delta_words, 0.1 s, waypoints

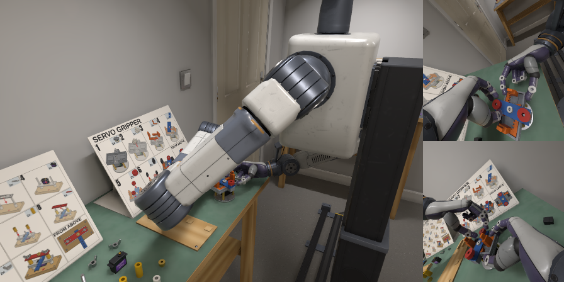R 76 541 892, -73 26 -64, -66 -2 75, 45, tips 16 18 124, 24 76 125, 7 81 125, -10 42 57, -22 41 52. L 19 511 889, 1 100 -1, -7 -1 -100, 27, tips 15 -26 124, 24 -67 125, 7 -67 125, -10 -40 66, -21 -39 59. Base. Camera 596, 0 39 92, 100 1 0

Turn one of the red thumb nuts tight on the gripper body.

R down 2 tipright 1 close 15t501508499i499500500m500493499r500500500l500500499 L left 1 up 1 away 1 ccw 47 tipleft 1 close 1t500500500i500500500m499501500r500500500l500500500 B500500500
